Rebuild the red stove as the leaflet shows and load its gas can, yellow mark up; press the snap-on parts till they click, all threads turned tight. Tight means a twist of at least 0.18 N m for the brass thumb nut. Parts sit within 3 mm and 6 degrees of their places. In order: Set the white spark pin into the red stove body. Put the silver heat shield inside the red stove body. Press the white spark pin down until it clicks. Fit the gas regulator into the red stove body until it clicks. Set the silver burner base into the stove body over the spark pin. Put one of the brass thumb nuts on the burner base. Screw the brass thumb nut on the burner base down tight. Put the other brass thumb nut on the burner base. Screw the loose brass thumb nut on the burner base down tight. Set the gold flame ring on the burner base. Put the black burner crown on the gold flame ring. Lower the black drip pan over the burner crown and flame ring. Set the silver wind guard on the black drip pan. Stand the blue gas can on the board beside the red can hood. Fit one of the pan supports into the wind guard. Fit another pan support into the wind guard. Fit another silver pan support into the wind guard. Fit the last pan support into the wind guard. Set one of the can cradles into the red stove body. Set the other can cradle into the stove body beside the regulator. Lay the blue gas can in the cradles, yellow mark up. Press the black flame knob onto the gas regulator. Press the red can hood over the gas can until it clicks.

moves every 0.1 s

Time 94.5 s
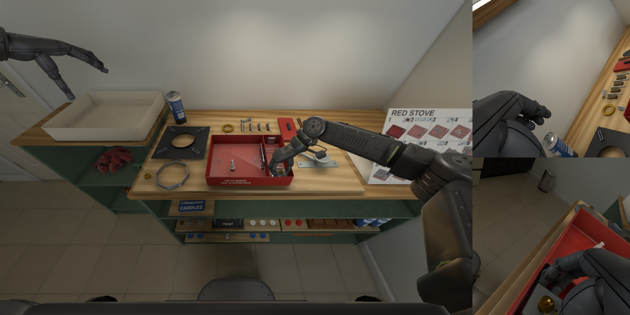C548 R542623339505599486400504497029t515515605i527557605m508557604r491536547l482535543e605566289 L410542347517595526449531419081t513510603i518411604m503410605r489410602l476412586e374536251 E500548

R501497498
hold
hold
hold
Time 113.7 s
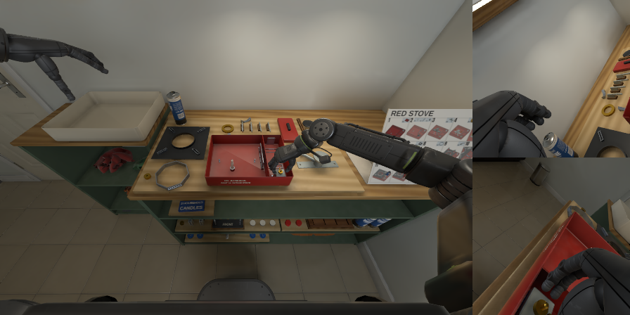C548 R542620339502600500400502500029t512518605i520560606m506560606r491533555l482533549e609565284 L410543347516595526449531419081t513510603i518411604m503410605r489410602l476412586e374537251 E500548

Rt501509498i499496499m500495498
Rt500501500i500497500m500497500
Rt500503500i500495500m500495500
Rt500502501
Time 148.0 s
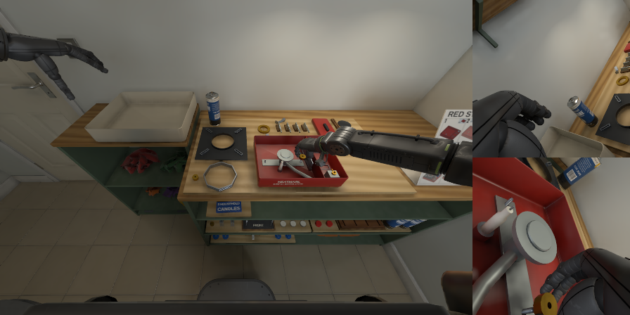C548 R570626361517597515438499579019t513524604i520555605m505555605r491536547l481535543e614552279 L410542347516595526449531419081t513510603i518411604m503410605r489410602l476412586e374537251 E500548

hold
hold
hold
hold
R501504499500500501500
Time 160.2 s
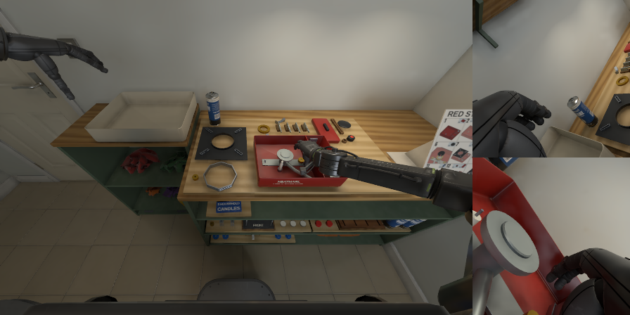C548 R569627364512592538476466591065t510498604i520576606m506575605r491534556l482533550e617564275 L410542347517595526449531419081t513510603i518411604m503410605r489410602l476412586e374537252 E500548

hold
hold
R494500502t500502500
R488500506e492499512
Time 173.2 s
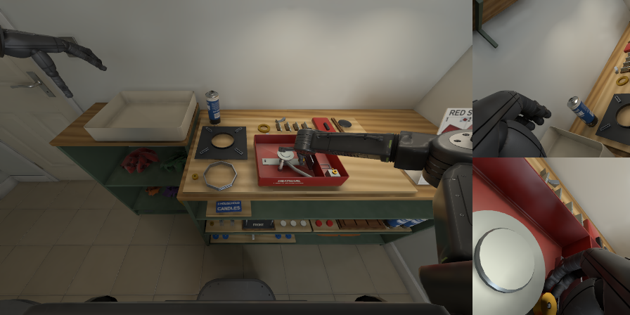C548 R570630361521597492535500594035t511516604i520564605m506563605r492534551l482534546e602555293 L410541347516595526449531419081t513510603i518411604m503410605r489410602l476412586e374536252 E500548

Rr500500502l501498503
hold
hold
R500499499500486501500r500500502l500500501
R500499498500472501500
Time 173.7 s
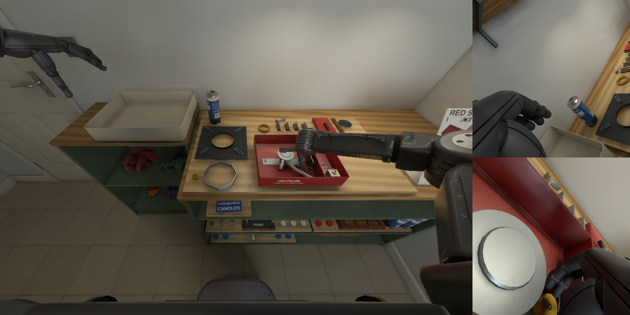C548 R570630361522597493527501596034t512516604i520563605m506563605r492534554l482532549e602555292 L410541347517595526449531419081t513510603i518411604m503410605r489410602l476412586e375536252 E500548

R501499497500461500500
R502500497501458500500r500500501l500501501e520495480 Le501498501
R501500497501457500500
R500500497500457501500
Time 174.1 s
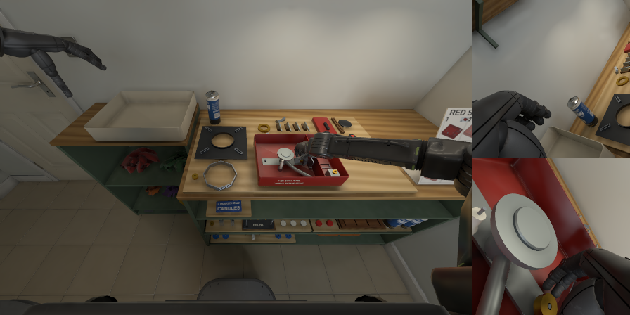C548 R570630361523597504479501598034t512516604i520563605m506563605r492534555l482533550e609553285 L410541347516595526449531419081t513510603i518411604m503410605r489410602l476412586e374536252 E500548

R501499497499457501500e512497486
R501499498500460501500
R502499499501472501500
hold
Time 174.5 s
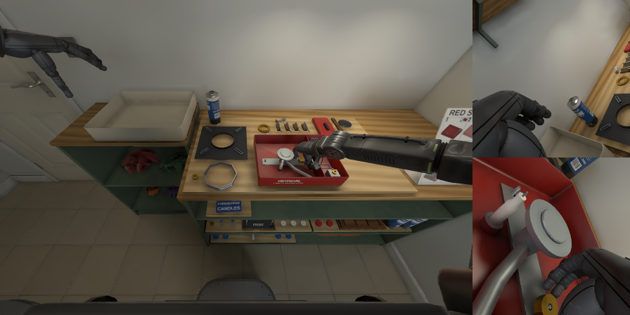C548 R570630361518597513441501581034t512516604i520563605m506563605r492534555l482533550e612552281 L410541347516595526449531419081t513510603i518411604m503410605r489410602l476412586e374536252 E500548

R501499500501495500500
R500499499
hold
hold
Rt500504500i500496500m500495500
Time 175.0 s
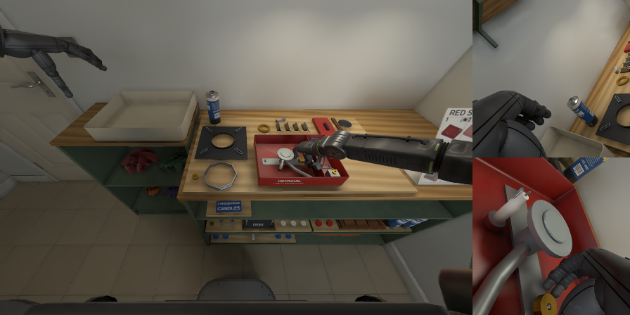C548 R570630361518597514439500579034t512516604i520563605m506563605r492534555l482533550e613551281 L410541347516595526449531419081t513510603i518411604m503410605r489410602l476412586e374536252 E500548

hold
Rt500504500
Rt500504500i500496500m500495500
Rm500496500
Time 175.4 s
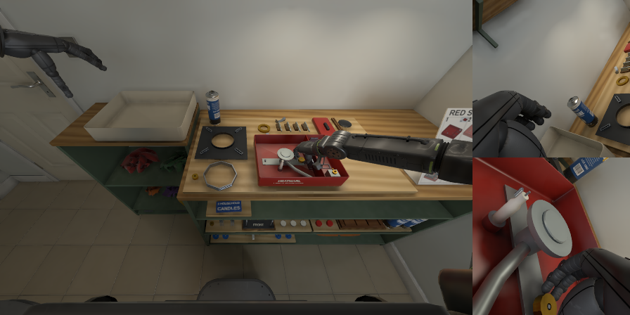C548 R570630361518597514439500579025t512520604i520559605m506558605r492534555l482533550e613552281 L410541347516595526449531419081t513510603i518411604m503410605r489410602l476412586e374536252 E500548

Rt500503500i500496500m500495500
Rt500499500i500496500m500495500
Rm499500500
Ri500496500
Ri500496500
Rt501505499i500499500m500497499
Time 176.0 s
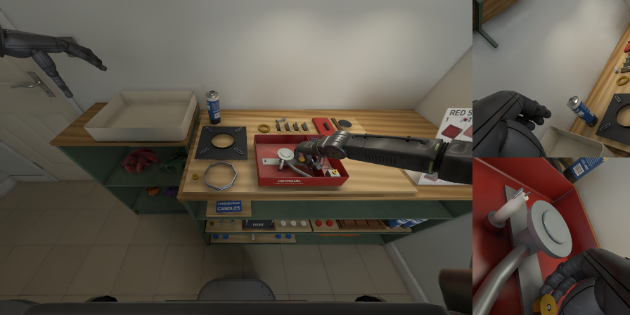C548 R570630361518597514439500579022t512520604i520553605m505556605r492534555l482533550e613551281 L410541347516595526449531419081t513510603i518411604m503410605r489410602l476412586e374536251 E500548

Rt501514497i499495498m500492497r500500499l500500498
Rr500500498l501500498
R500499499500501501500t501515496i499493497m500492497
R500499499500508501500t501517495i498492498m500491497r500500498l501500498
R500499499500516500500t501518494i498491497m500490496r500500498
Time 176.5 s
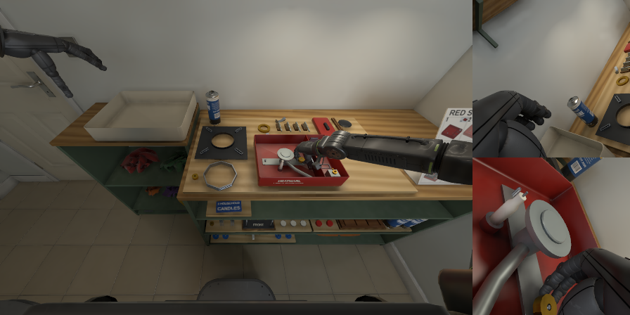C548 R570630361518598513443500582018t512523604i520553605m505554605r492534553l483533548e613552281 L410541347516595526449531419081t513510603i518411604m503410605r489410602l476412586e374536252 E500548

R500499499500521500500t502519494i498491497m500489496r500500498l500500498
R500499500500524500500i499490497r499500498l500500498
R500499500501524500500t504520493m499487495r499500498
R501499500501524500500t506524492i498490497m499486494r500500498l500500498
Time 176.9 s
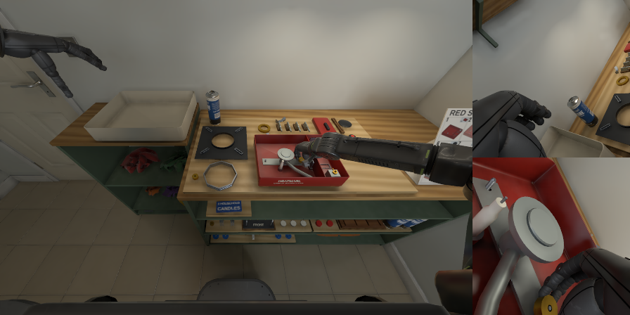C548 R570630361521598507467500594017t509523604i520551605m506554605r491534550l482533545e612554282 L410541347517595526449531419081t513510603i518411604m503410605r489410602l476412586e375536251 E500548

R501499500500524500500t508527490i498490496m498484493r500501498
R502499500500525500500t509528489i498490496r500501498l500501498
R502499500500525500500t510528488m498483492
R502499499500525500500r500501498
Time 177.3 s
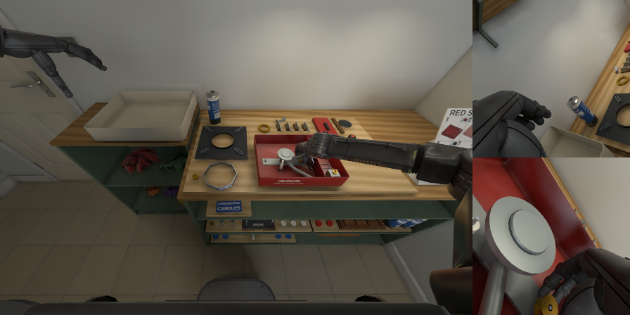C548 R570630361522598502491500600015t507524604i521550604m504554605r492535548l482534544e610556285 L410541347517595526449531419081t513510603i518411604m503410605r489410602l476412586e375536251 E500548

R501499500500525499500
R501499500500525499500t512527489i497489496l500501499
R502499500500525500500e484502515
R502499499500524500500t514527488 Le500502502
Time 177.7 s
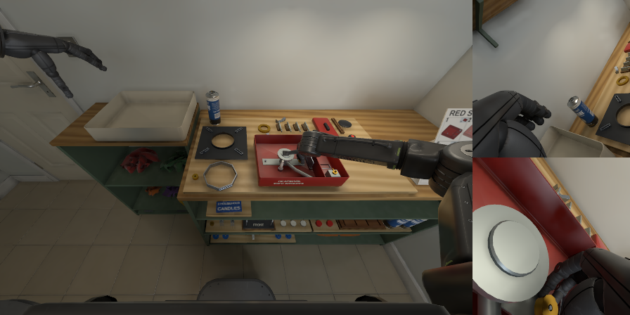C548 R570630361522598496520500598015t506524604i522549604m504554605r492536547l482535543e606558289 L410541347517595526449531419081t513510603i518411604m503410605r489410602l476412586e375536251 E500548

R502499499500517500500
Rt515528488i496490496
hold
R502499498t516528488
hold
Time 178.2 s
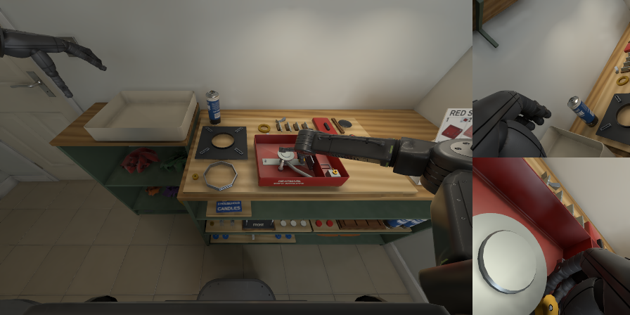C548 R570630361521598493534500594015t507524604i521550604m504555605r492536547l482535542e603559291 L410541347517595526449531419081t513510603i518411604m503410605r489410602l476412586e375537251 E500548

Rt517528488
Rt510515496i498495498m500491496
Rt499500500i500499500m500499500
Rt499499500i500501500m500501500
Rt500498500i500502500m500501500
Rt501498500i500503500m500501500
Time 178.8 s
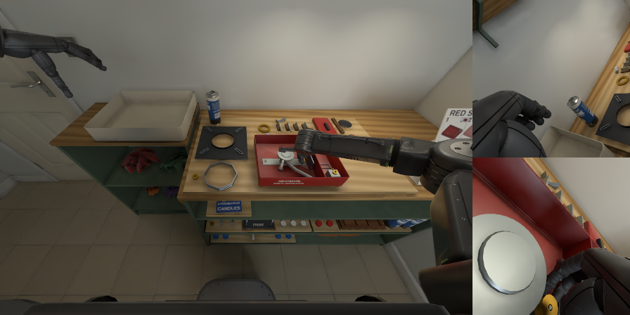C548 R570630361521598493534500594020t506522604i522552605m504557606r492536547l482535542e603559291 L410541347517595526449531419081t513510603i518411604m503410605r489410602l476412586e375537252 E500548

Rt501498500i500503500m500502500
Rt503492500i500509500m500508499r500500502l500499503
Rt504494500i499510500m501506499r500499503
Rt505496500i497509500m501503499r500499506l501498505
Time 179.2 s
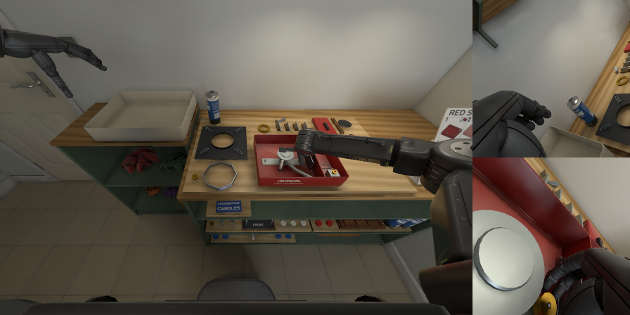C548 R570630361521598492534500594034t509516604i522561605m505563605r492535549l482534545e603559291 L410541347516595526449531419081t513510603i518411604m503410605r489410602l476412586e374537252 E500548

Ri498503500m501500500r500499505l500499502
hold
Rt501500501i500499501l500500501
Rr500500502
hold
Rl500500501
Rl500500501
R501498499t501498500i500502500m500502500l500500501
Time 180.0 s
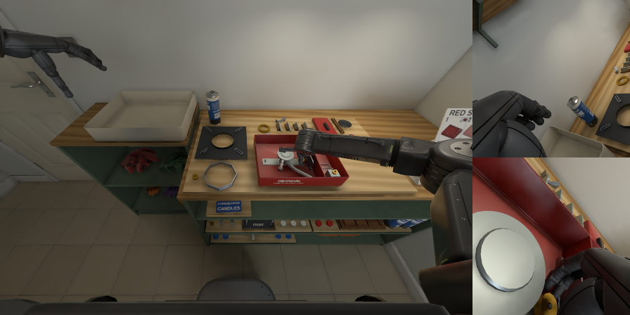C548 R570630361521598492534500594034t512516605i520563606m505563605r492534555l482533548e603559291 L410541347516595526449531419081t513510603i518411604m503410605r489410602l476412586e374537252 E500548

R501490499t501497500i500503500m500503500l501500502e499492502
R501481499e501489500 Le501498501
R500473499e502486499
R499470499e501483499 Le500496500
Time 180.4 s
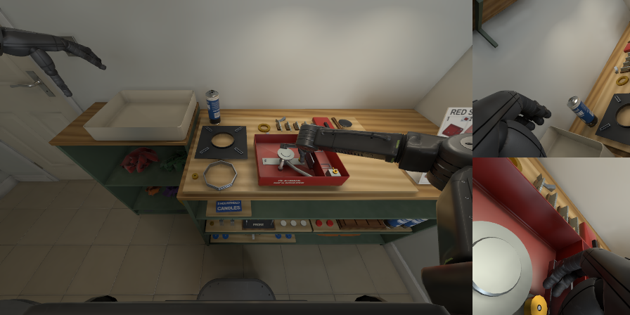C548 R570624361521598492534500594039t513513605i520565606m505565605r492534555l482533550e604555290 L410540347517595526449530419081t513510603i518411604m503410605r489410602l476412586e375536252 E500548

R492472497500498500500e497479502
R483474496500496501500e494478504
R467475493500493501500e488476508
R453476491500490502500e482477512
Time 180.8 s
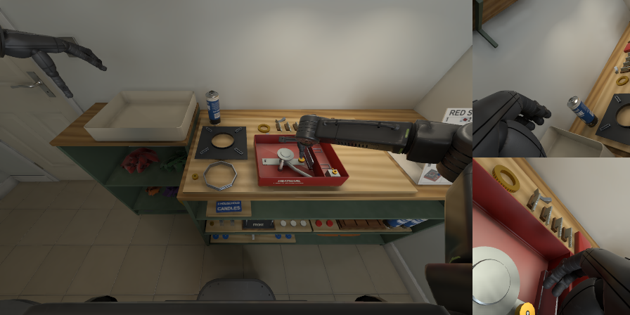C548 R565616360520598494530500595040t513513605i520566606m505566605r492534555l482533550e602548291 L410541347516595526449531419081t513510603i518411604m503410605r489410602l476412586e374536252 E500548

R443477489500487502500e477474514
R440478488500486503500e473475515
R438480488500486503500e472481515
R438483488500486503500e472488515
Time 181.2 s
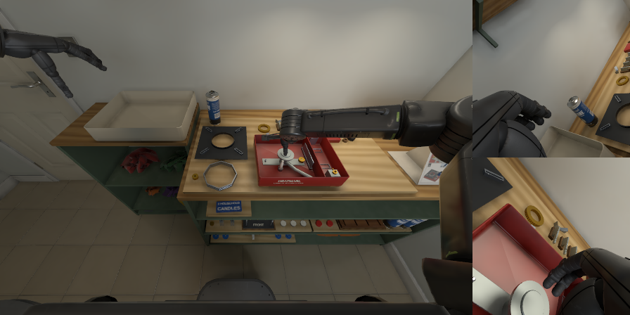C548 R545608357519598497515500599040t513513605i520566606m505566605r492534555l482533550e594539296 L410541347516595526449531419081t513510603i518411604m503410605r489410602l476412586e375536252 E500548

R437488488500486503500e470494516
R437492488500486503500e466496517
R436495487500486504500e464500517
R436498487500486504500e463501516
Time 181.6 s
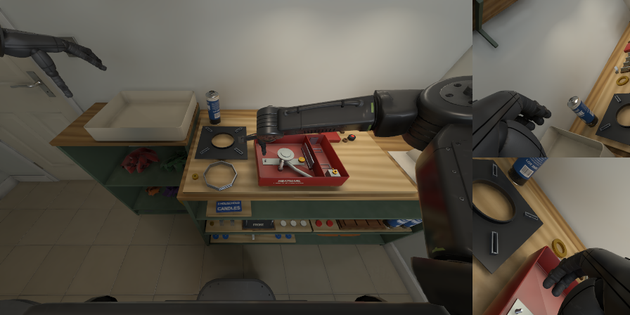C548 R522605353516599500499500600040t513513605i520566606m505566605r492534555l482533550e583537302 L410541347516595526449531419081t513510603i518411604m503410605r489410602l476412586e375536252 E500548

R436500487500486504500e461503515
R436501488500486503500e458505514
R436504488500486503500e459507512
R437509488500485503500
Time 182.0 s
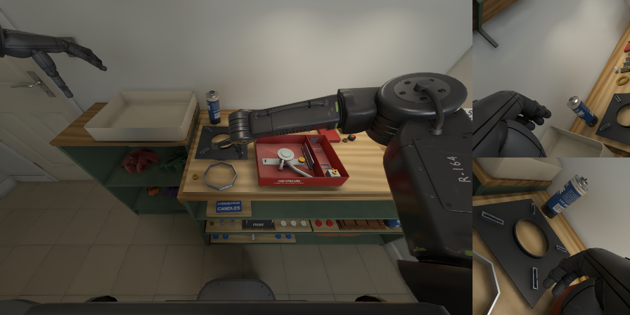C548 R500605350513599502482501598040t513513605i520566606m505566605r492534555l482533550e569539307 L410541347516595526449531419081t513510603i518411604m503410605r489410602l476412586e375536252 E500548

R438515488499486504500
R440520488499486504500
R442524489499486504500
R443527489500486503500
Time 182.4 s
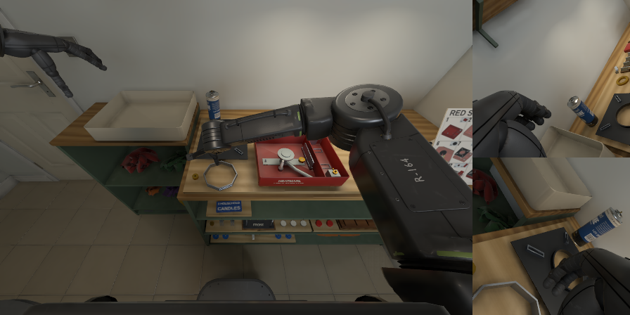C548 R479611346509600502466501594040t513513605i520566606m505566605r492534555l482533550e555545310 L410541347516595526449531419081t513510603i518411604m503410605r489410602l476412586e375536252 E500548

R445528490500486503500
R450528490500487503500e464538498 Le500500501
R464527492500491503500e476542497
R479526495500495502500e487541496
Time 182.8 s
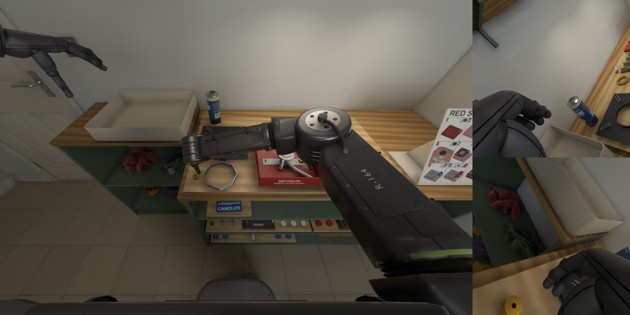C548 R461621343506600502452501588040t513513605i520566606m505566605r492534555l482533550e543557310 L410541347517595526449531419081t513510603i518411604m503410605r489410602l476412586e375536252 E500548

R492519498
hold
hold
hold
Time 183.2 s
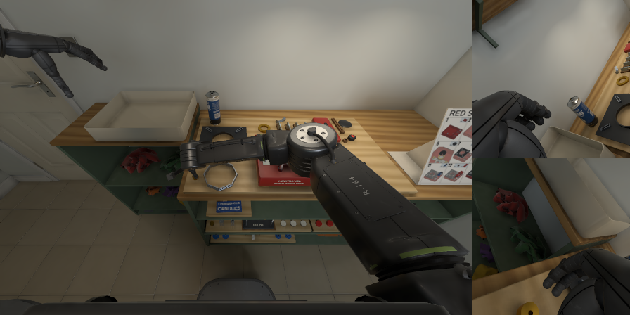C548 R458626343505600502451500587040t513513605i520566606m505566605r492534555l482533550e541563309 L410541347516595526449531419081t513510603i518411604m503410605r489410602l476412586e375536252 E500548

hold
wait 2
R503499499
hold
hold
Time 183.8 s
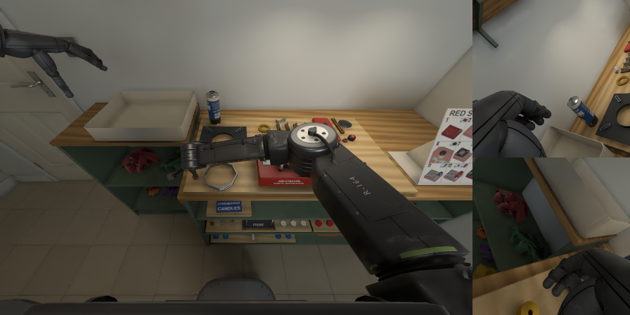C548 R458626343505600503451500587040t513513605i520566606m505566605r492534555l482533550e541563309 L410541347517595526449531419081t513510603i518411604m503410605r489410602l476412586e375536252 E500548

hold
hold
R501507499e500513498
R501516499500499500500e501523496
R501522499e499529495
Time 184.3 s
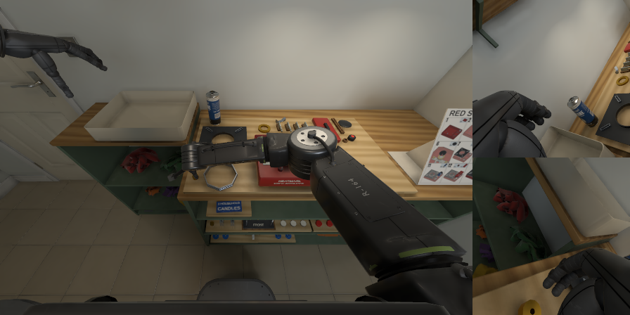C548 R459628343505600502450500587040t513513605i520566606m505566605r492534555l482533550e542567309 L410541347517595526449531419081t513510603i518411604m503410605r489410602l476412586e375536252 E500548

R501522499e499529494
R501515499e499521495
R501508499
hold
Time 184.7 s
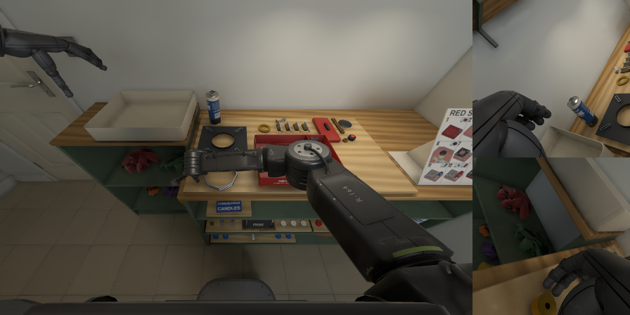C548 R458634342505600502450501586040t513513605i520566606m505566605r492534555l482533550e542574307 L410541347517595526449531419081t513510603i518411604m503410605r489410602l476412586e375536252 E500548

hold
hold
Rt500504500i500496500m500497500
Rt500506500i500494500m500495500
hold
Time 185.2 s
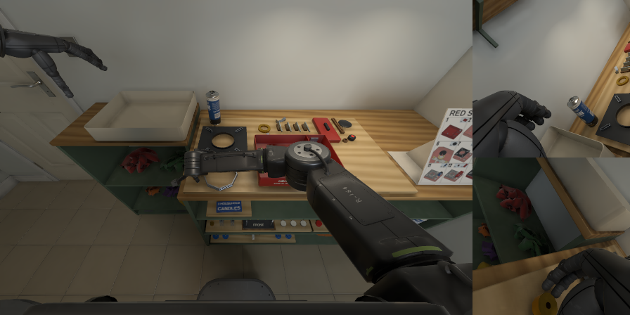C548 R459635343505600503450500586032t513517605i520561606m505562605r492534555l482533550e542574307 L410541347517595526449531419081t513510603i518411604m503410605r489410602l476412586e375536252 E500548

Rt500506500i500494500m500495500
Rt500505500i500494500m500495500
Rt500505500i500494500m500495500
Rt499505500i500493500m500495500
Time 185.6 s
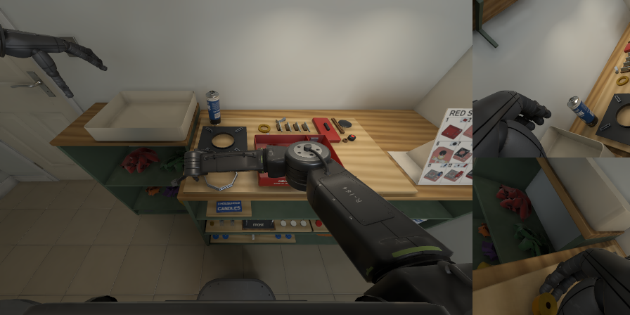C548 R459635343505600503450500586021t513522605i521555606m505557605r492534555l482533550e542574307 L410541347517595526449531419081t513510603i518411604m503410605r489410602l476412586e375536252 E500548

Rt499500500i499493500m500495500
Rt500502499i499497499m500499500
Rt501508498i499497499m500499499
Rt502514496i499497498m500498498r500500498l500500498
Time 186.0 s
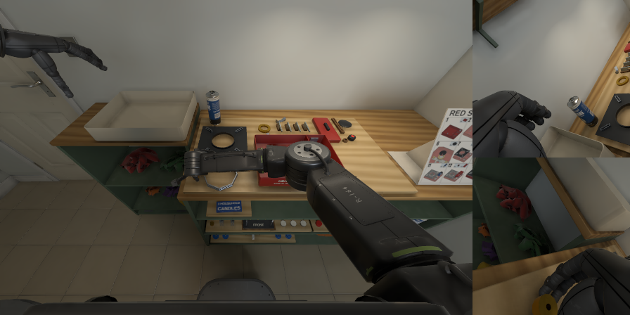C548 R459635343505600503450500586020t512522605i520553606m505555605r492534555l482533550e542574307 L410541347517595526449531419081t513510603i518411604m503410605r489410602l476412586e375536252 E500548

Rt502516496i499494498m500496498
Rt502514496m500495498r500500498
Rt501512497i499492498m500494498r500500498l500500498
Rr500500498
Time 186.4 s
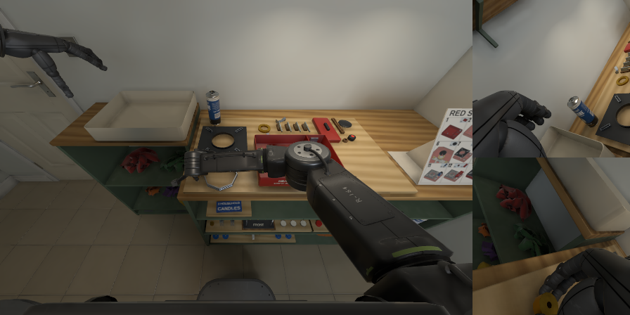C548 R459635343505600503450500586018t513524604i520554606m505556605r492534552l482533548e542574307 L410541347517595526449531419081t513510603i518411604m503410605r489410602l476412586e375536252 E500548

Rr500500498l501500498
hold
Rr500500498l500500498
hold
R501494499
R501484499r500500498l500501498e502502500
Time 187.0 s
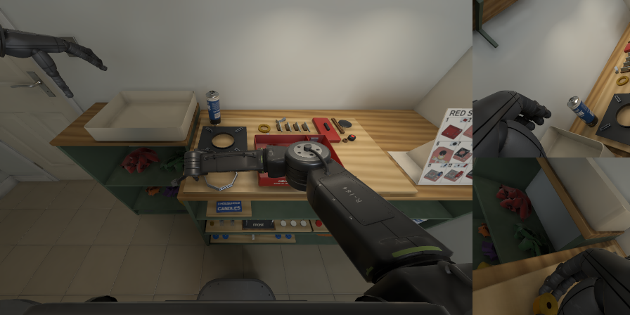C548 R458634343505600503450500586018t513524604i520553606m506555605r492534550l482533545e542574307 L410541347517595526449531419081t513510603i518411604m503410605r489410602l476412586e375536252 E500548

R501475499e504501500
R502468499e505494502
R505460500500498501500r499501499l500501499e508479506
R510451501500496501500e513470508
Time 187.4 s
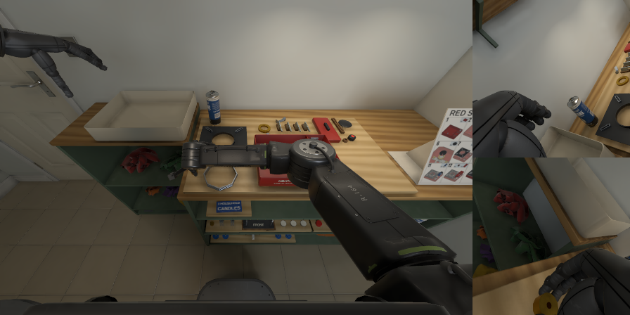C548 R459624343505600503449500586018t513524604i520553606m506555605r492534548l482534543e544572308 L410541347517595526449531419081t513510603i518411604m503410605r489410602l476412586e375536252 E500548

R523452504500495500500e527470507
R541464509500495500500e541478505
R557479513500495500500r500501499e554487501
R565491516500494500500e561494496
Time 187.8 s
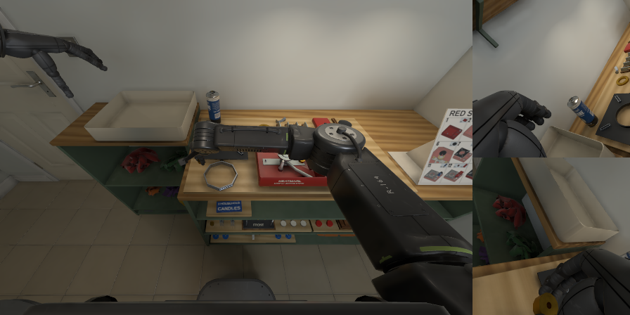C548 R470611346504600503444500583018t513524604i520553606m506555605r491535547l482535543e557563310 L410541347517595526449531419081t513510603i518411604m503410605r489410602l476412586e375536252 E500548

R568496516500494500500e561502491
R568499516499494500500
R568500515499495500500
R568500515500495500500
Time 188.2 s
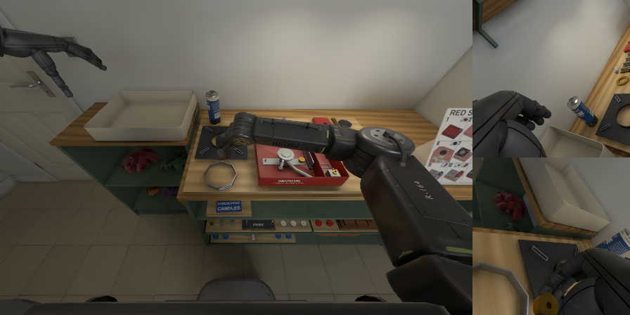C548 R493611351503600503439500579018t513524604i520553606m506555605r491536547l482535543e577564306 L410541347517595526449531419081t513510603i518411604m503410605r489410602l476412586e375536252 E500548

R568499516500495500500
R568499516500495500500
R568500516500495500500e540497477
R567502516500495500500e536496477
